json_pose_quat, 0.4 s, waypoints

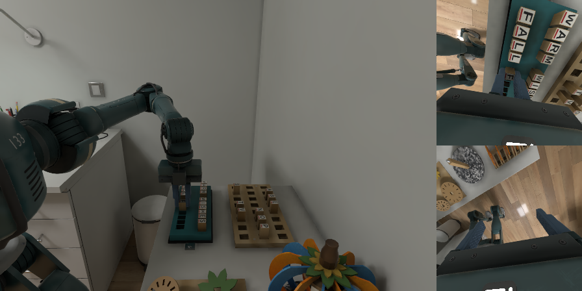R 373 -361 290, 0 0 -100, 0 -100 0, 110. L 340 288 31, 1 -1 -100, 97 26 1, 19. Base. Camera 564 -266 432, -20 91 -36, 97 22 1
{"right": {"position": [0.373, -0.361, 0.290], "rotation": [0.000, -1.000, 0.000, 0.000], "gripper": 0.110}, "left": {"position": [0.340, 0.288, 0.031], "rotation": [0.008, 0.610, 0.792, 0.001], "gripper": 0.019}, "base": [0.000, 0.000, 0.000]}

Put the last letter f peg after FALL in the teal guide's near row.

{"left": {"position": [0.340, 0.288, 0.030], "rotation": [0.009, 0.607, 0.795, 0.001], "gripper": 0.029}}
